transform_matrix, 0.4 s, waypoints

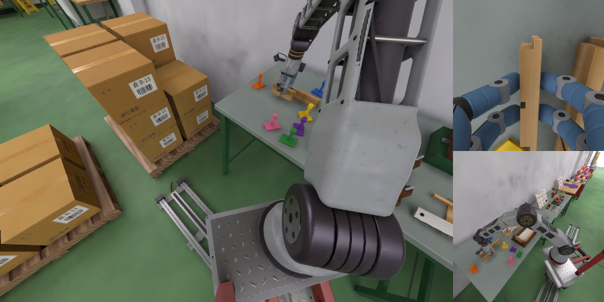R 893 -244 66, 0 0 -100, 65 -76 0, 13, tips 19 -13 146, 18 16 146, -18 14 147, -18 -14 146. Base. Camera 292 175 519, 54 -12 -83, -21 -98 0
matrix: 0.761 0.648 0.004 0.893 0.648 -0.761 0.003 -0.244 0.004 0.000 -1.000 0.066; gripper: 0.013; thumb: 0.019 -0.013 0.146; index: 0.018 0.016 0.146; middle: -0.018 0.014 0.147; ring: -0.018 -0.014 0.146
base: 0.000 0.000 0.000

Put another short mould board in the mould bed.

matrix: 0.950 0.311 0.004 0.771 0.311 -0.950 0.000 -0.294 0.004 0.001 -1.000 0.142; gripper: 0.000; thumb: 0.018 -0.001 0.141; index: 0.018 -0.001 0.139; middle: -0.018 -0.003 0.139; ring: -0.018 0.001 0.139
